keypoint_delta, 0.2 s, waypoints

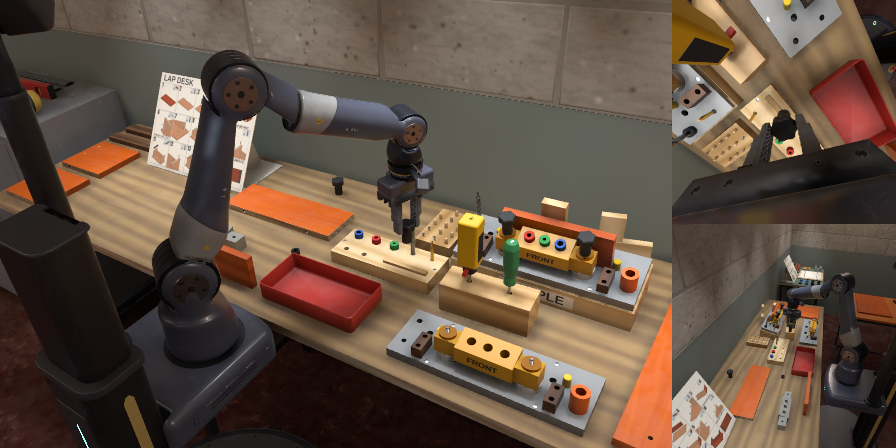R 84 722 1083, -1 100 1, -83 0 -55, 34. Base. Camera 899, -5 55 84, 100 9 0

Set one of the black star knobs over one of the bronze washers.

R528503386486499503513499495 B500500500
